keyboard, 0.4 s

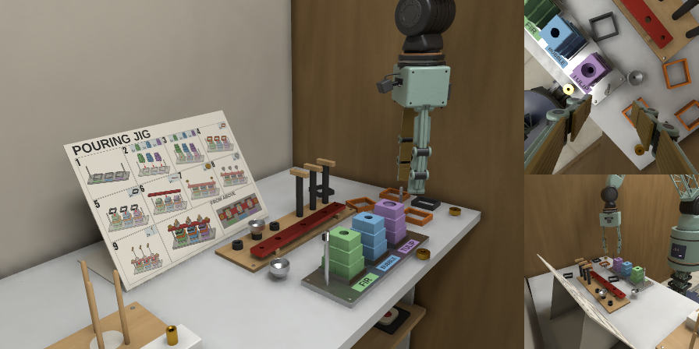R 319 315 872, 0 100 -1, 5 1 100, 71. Camera 456, -1 32 95, 100 3 0

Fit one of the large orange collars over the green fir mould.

> d26 f47 w42 q31 z5
